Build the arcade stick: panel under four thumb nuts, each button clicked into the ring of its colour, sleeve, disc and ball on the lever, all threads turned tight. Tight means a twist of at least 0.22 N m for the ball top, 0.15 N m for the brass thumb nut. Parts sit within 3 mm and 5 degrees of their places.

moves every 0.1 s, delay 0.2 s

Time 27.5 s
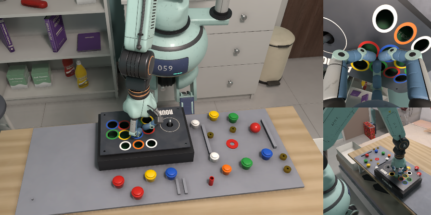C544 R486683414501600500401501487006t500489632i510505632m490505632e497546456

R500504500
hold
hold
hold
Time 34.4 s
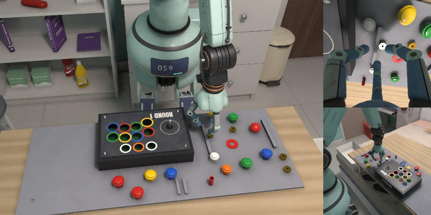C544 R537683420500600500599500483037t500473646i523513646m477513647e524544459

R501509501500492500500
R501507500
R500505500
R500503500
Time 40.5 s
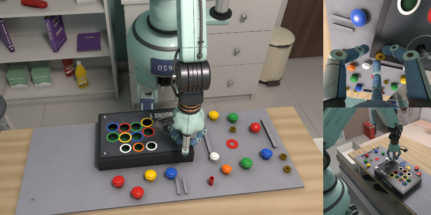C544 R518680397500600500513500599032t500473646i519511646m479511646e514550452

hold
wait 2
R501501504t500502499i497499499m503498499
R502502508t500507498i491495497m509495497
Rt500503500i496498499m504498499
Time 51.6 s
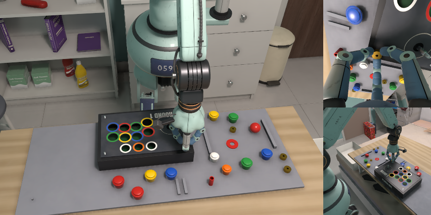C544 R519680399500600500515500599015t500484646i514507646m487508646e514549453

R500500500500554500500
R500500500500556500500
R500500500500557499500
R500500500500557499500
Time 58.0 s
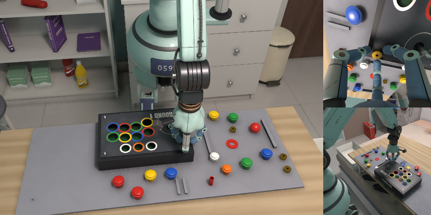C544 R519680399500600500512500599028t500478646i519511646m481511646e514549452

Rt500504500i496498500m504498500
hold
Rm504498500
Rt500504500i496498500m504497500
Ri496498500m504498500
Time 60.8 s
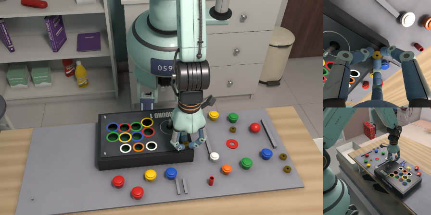C544 R519681399500600500497500400015t500484646i514507646m487508646e514549452

R500499500499557499500
R500499500499556500500
R500499500500556500500
R500499500500555500500
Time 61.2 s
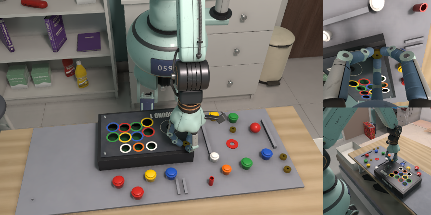C544 R519681399500600500424500435015t500484646i514507646m487508646e514549452

R500499500500556500500i486493492m512491493
R500499500500557499500
R500499500500556499500
R500499500500556500500
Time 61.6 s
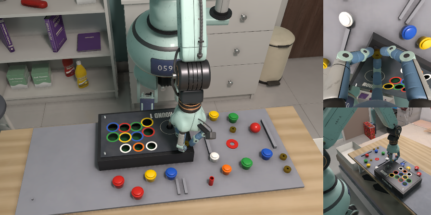C544 R519681400500600500401500512015t500484646i513507646m487507646e514549452

R500499500500556500500
R500499500500556500500
R500499500500544500500
R500499500500521500500
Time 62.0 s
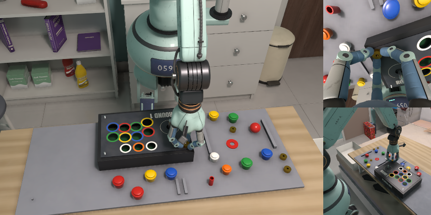C544 R519681400500600500443500582015t500484646i513508646m486507646e514549452

Rm514493492
hold
hold
hold
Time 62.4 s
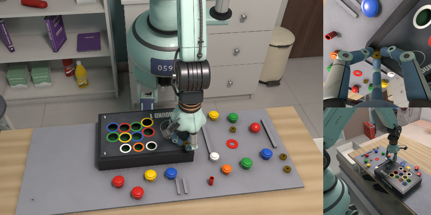C544 R519681399500600500469500595015t500484646i513508646m487507646e514549452

hold
R499498500
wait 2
Rt500508497i490494495m510494495
R499498500500496500500t500503499i497498499m504498499
R499498500500477500500t500499500i501501500m499501500
R500499500500457500500t500497500i503502500m498502500
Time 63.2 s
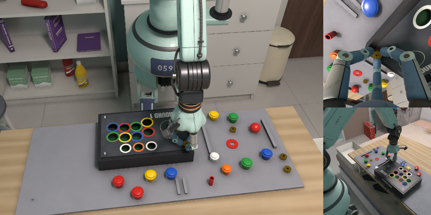C544 R519680400500600500467500594016t500484646i513508646m486508646e514549453

R500499500500446500500t500496499i504502499m497502499
R500500500500444501500i503501500
R500501500500443501500t500498500i503501500m497502500
R500501500500444500500t500499501
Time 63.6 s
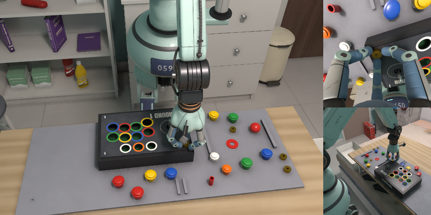C544 R519680399500600500418500557022t500480646i516510646m484509646e514549453

R500500500500443500500t500499501i502501501
R500500500500444500500t500499501
R500500500500443500500m499501500
R500500500500443500500t500499500i501500500
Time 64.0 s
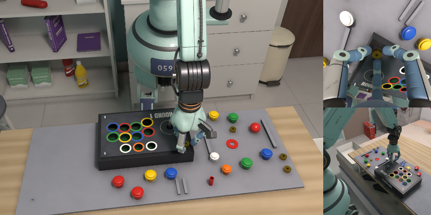C544 R519680399500600500402500478027t500479646i518511646m482511646e514549453

R500500500500444500500
R500500500500444501500
R500500500500445501500
R500500500500445500500
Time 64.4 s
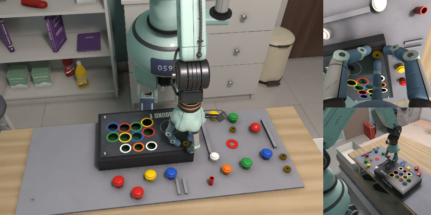C544 R519680399500600500461500408029t500478647i519511646m481511646e514549453

R500500500500445500500
R500500500500444501500
R500500500500444501500
R500500500500445500500
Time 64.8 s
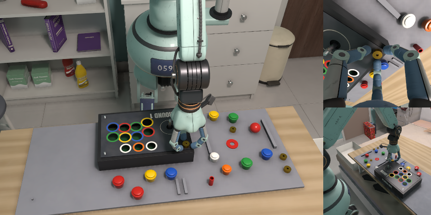C544 R519680399500600500542500409029t500477647i519511646m481512646e514549453

R500500500500444500500
R500500500500444501500
R500500500500444501500
R500500500500443501500
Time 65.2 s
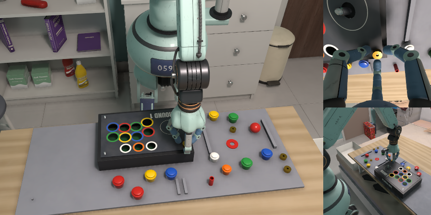C544 R519680399500600500591499459029t500477647i519511646m481512646e514549453

R500500500500445500500
R500500500500444500500
R500500500500443501500
R500500500500444501500
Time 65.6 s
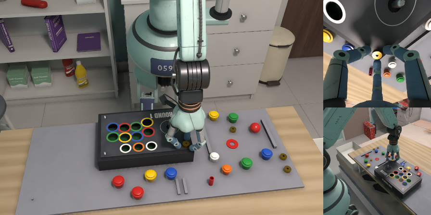C544 R519680399501600500587500550029t500477647i519511646m481512646e514549453

R500500500500444500500
R500500500500448500500
R500500500500468500500
R500500500500487500500
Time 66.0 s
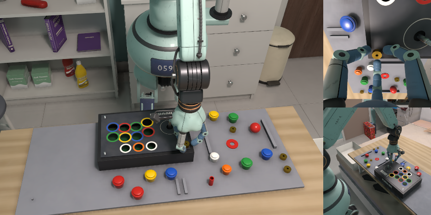C544 R519680399500600500524500597029t500477647i519511646m481512646e514549453

hold
hold
hold
hold
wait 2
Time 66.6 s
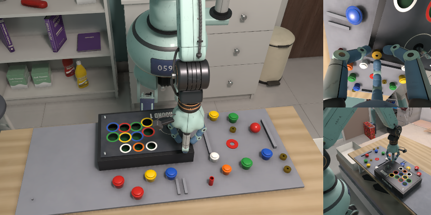C544 R519680399500600500512500599029t500477647i519511646m481512646e514549453

hold
Rt500505500i496498500m503498500
hold
Rt500505500i496498500m504498500
Rt500505500i496498500m504498500
Rt500505500i496498500m504498500
Rt500500499i496497500m504497500
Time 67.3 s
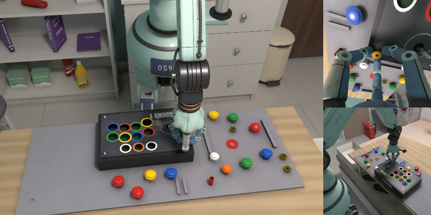C544 R519680399500600500513500599021t500482647i516509647m483510646e514549453

R500501500t500503499i497498499m502498499
Rt500507496i492495495m508495495
Rt500512495i487493492m513492492
Rt500513494i485492491m514492492
R501500500500513500500i486492492
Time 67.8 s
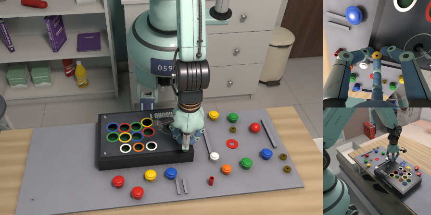C544 R519681399500600500513500599015t500485646i513508646m486508646e514549452

R501500500500535500500
R500500500500550500500
R500500500500555500500m512490493
R500500500500556500500
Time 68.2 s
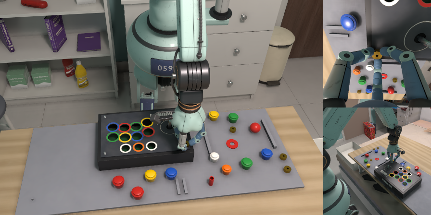C544 R519681399500600500553500585015t500485646i513507646m487509646e514549452

R500500500500556500500
R500500499500556499500
R500500499500555499500
R500500499500555500500
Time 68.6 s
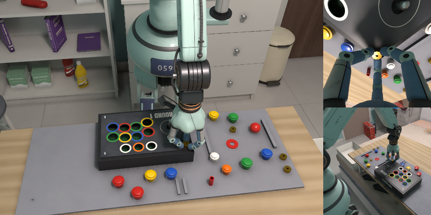C544 R519681399500600500599500517015t500485646i513507646m487509646e514549452

R500500499500556500500
R500500499500556500500
R500500500500557499500
R500500500500556499500
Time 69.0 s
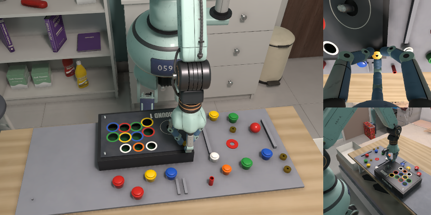C544 R519681399500600500579500438015t500485646i514507646m487509646e514549452

R500500499500556500500
R500500499500556500500m511489493
R500499500500556500500
R499499500500556499500
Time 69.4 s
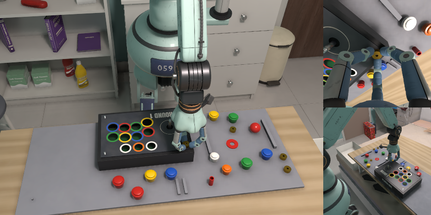C544 R519681399500600500508500400015t500485646i513507646m487508646e514549452

R499500500499556499500
R499500500500555500500
R500500500500556500500
R500500500500557500500
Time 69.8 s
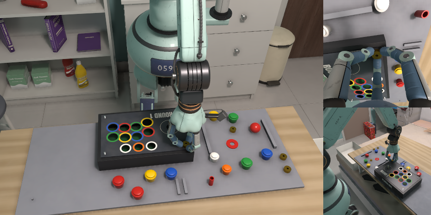C544 R519681399500600500432500427015t500485646i513507646m487508646e514549452

R500499500500557500500
R500500500500556500500
R500500500499555500500
R500499501499557499500
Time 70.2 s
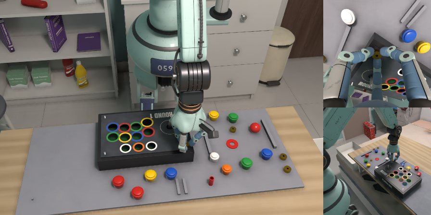C544 R519681399500600500400500501015t500485646i513507646m487508646e514549452

R500499500500556499500
R500500500500556500500
R500500500500556500500
R500499500500544500500
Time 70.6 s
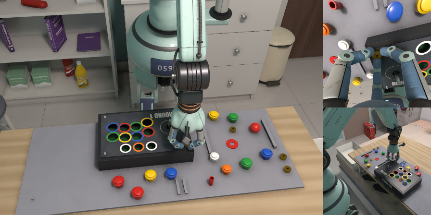C544 R519681399500600500427500568015t500485646i513507646m486508646e514549452

R500499500500521500500
hold
hold
hold
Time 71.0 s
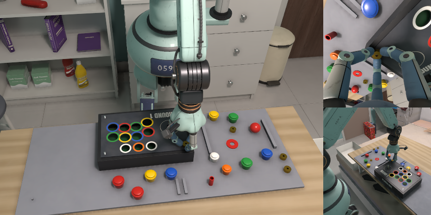C544 R519681399500600500469500595015t500485646i513508646m486508646e514549452

hold
Rt500506497i493496496m506495496
R500500500500496500500t500499500i499500500m501500500
R500500500500477500500t500498500i502501500m498501500
R500500500500455500500t500496500i504502500m497502500
R501500500500445500500t500494500i505502500m495503500
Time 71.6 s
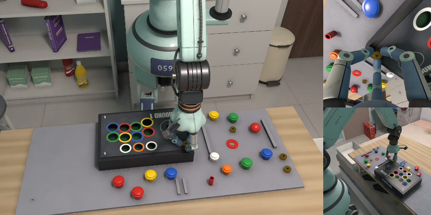C544 R519681399500600500463500593017t500484647i514508647m486508647e514549452

R500500500500443501500i505502500
R500500500500443501500
R500500500500442500500
R500500500500442500500
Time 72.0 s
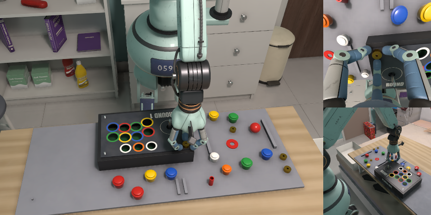C544 R519681399500600500404500528029t500477647i519511646m481511647e514549452

R500500500500443500500
R500500500500443500500
R500500500500443501500
R500500500500443501500
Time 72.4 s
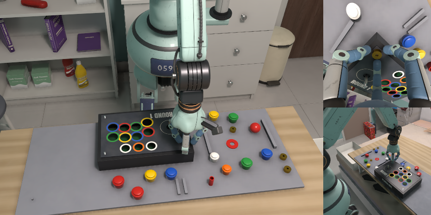C544 R519681399500600500416500446030t500477647i520511646m480511647e514549452

R500500500500443500500
R500500500500444500500
R500500500500443501500
R500500500500443501500
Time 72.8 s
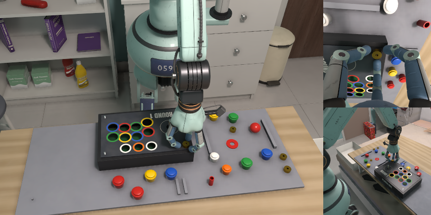C544 R519681399500600500486500401030t500477647i520511646m480511647e514549452

R500500500500442500500
R500500500500442500500
R500500500500444501500
R500500500500444501500
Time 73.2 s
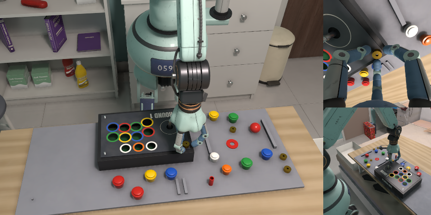C544 R519681399501600499566499425030t500477647i520511646m480511647e514549452

R500500500500444501500
R500500500500443501500
R500500500500443500500
R500500500500442500500
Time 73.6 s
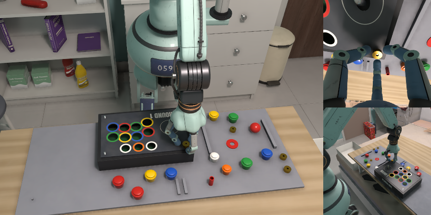C544 R519681399500600500600500498030t500477647i520511646m480511647e514549452

R500500500500442501500
R500500500500443501500
R500500500500446501500
R500500500500466500500
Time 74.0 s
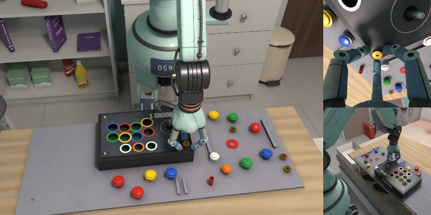C544 R519681399500600500567500574030t500477647i520511646m480511647e514549452

R500500500500488500500
R500500500500498500500
hold
hold
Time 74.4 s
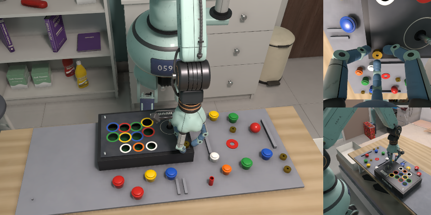C544 R519681399500600500541500591030t500477647i520511646m480511647e514549452

Rt500505500i496498500m505497500
hold
Rt500505500i496498500
Rt500505500i496498500m505497500
Rt500505500i496498500m505497500
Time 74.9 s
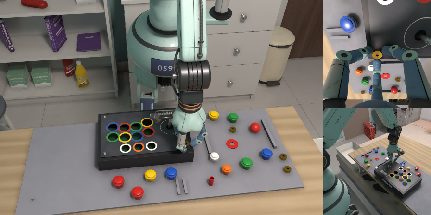C544 R519681399500600500542500591022t500481647i517509646m484509647e514549452

Rt500505500i498499500m505497500
Rt500504497i495497497m506497496
Rt500508495i489494494m511493493
R500500500500504500500t500512493i484491491m516491490
R499500500500524500500i485492492m515491491
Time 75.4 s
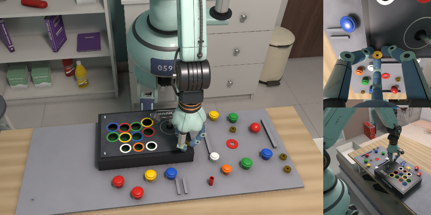C544 R519681399500600500542500591016t500484647i515508647m487508647e514549452

R499500500500545500500
R500499500500556500500
R500499500500557499500t500511495i486492492m514490491
R499499500500557499500
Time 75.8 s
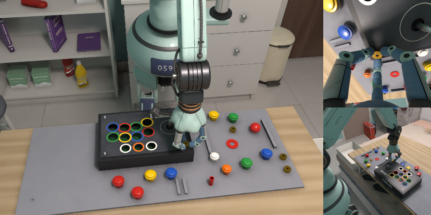C544 R519681399500600500577500564015t500485646i514508646m487508647e514549452

R499499500500556500500
R500500500500558500500
R500499500500557500500
R499499500500558499500
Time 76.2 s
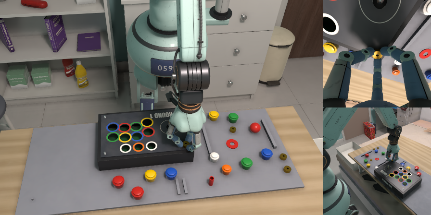C544 R519681399500600500599500484015t500485646i514508646m488508646e514549452

R500499500500558499500
R500499501500558500500
R500499501500555500500m512489492
R500499501500548500500
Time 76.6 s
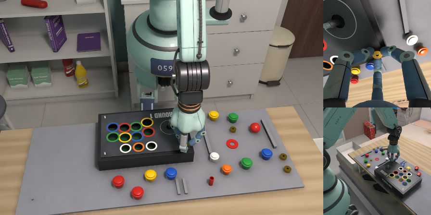C544 R519681399500600500552500415015t500485646i514507646m488509646e514549452

R500499501500540499500
R500499500500536499500i484495492m511487492
R500499500500535500500
R500499500500534500500
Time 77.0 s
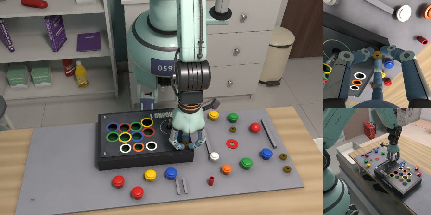C544 R519681399500600500486500401015t500485646i515507646m488509646e514549452

R500499500500535500500
R500499500500536500500
R501499500500533500500
R501499500499521500500
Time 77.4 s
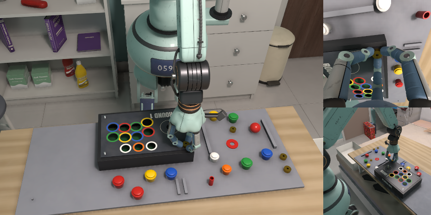C544 R519681399500600500439500421015t500485646i514507646m488508646e514549452

hold
R500499500500501500500m511487491
hold
hold
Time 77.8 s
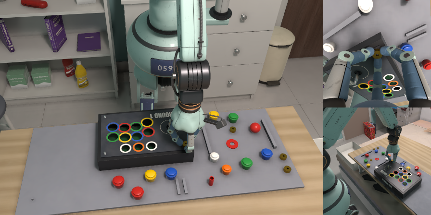C544 R519681400500600500421500438015t500485646i515507646m488509646e514549452

R501499500500512500500
R501499500500523500500i484496492m510486492
R500499500500528500500
R500499500500526500500
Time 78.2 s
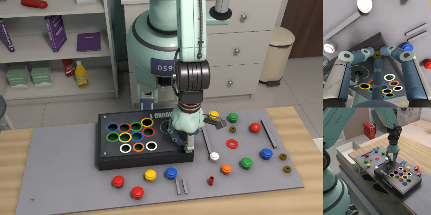C544 R519681400500600500415500448015t500485646i515506646m488509646e514549452

R500499499499516500500
R500499499499506500500i482497492m511491493
hold
hold
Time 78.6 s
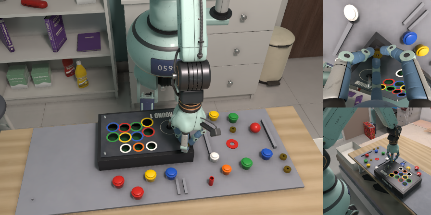C544 R519681400500600500403500475014t500485646i515506646m487505646e514549453

R500499499500512500500
R500500499500524500500
R500500499500528500500
R499499499500526499500
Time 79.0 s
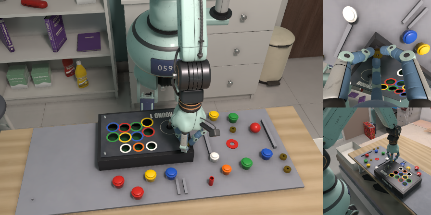C544 R519681400500600500401500487014t500485646i516506646m487506646e514549452

R499499499500517499500t501511494i480499491
R499500499500507500500
Ri482502492
hold
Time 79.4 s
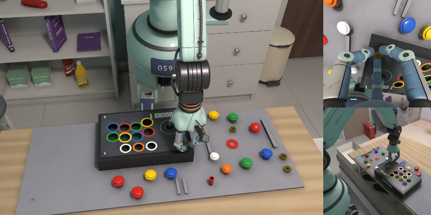C544 R519681399501600500401501517014t500485646i515504646m487508646e514549452

Rt501508496i488498494m510491494
Rt500503499i495501498m503496498
R499498501t500499500i501501500m499500500
R499492501t500497500i502502500m497501500
R500485500500499500500t500495500i504503500m495502500
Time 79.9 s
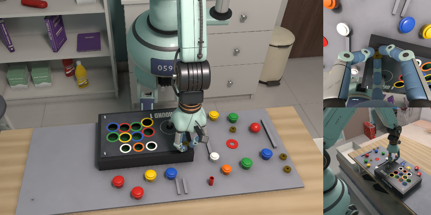C544 R519681399500600500401500517015t500485646i515504646m486509646e514549452

R501484501500491500500t500493500i505505500m494503500
R504488503500482500500i504506500
R510492506500475500500i502505501
R516496510500470500500
